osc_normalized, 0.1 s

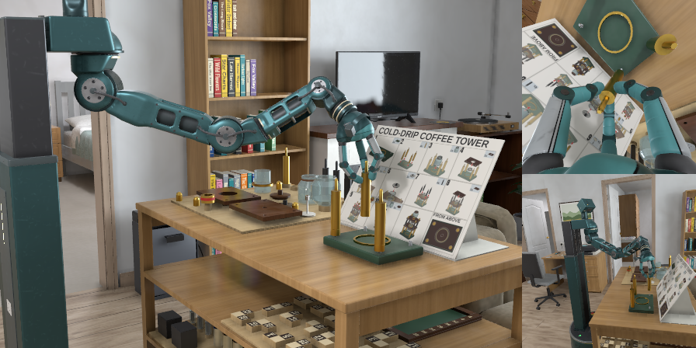R 600 -430 985, 13 -24 -96, -22 94 -27, 18, tips 0 -17 151, 15 9 152, -15 9 151. Base. Camera -473 -1608 1273, 53 83 -18, 84 -54 -1

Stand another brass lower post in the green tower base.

[0.001, 0.000, -0.033, 0.012, -0.007, 0.000, 0.95, 0.000, 0.000, 0.000, 0.000, 0.000, 0.000, 0.000, 0.000, 0.000, 0.000, 0.000, 0.000]
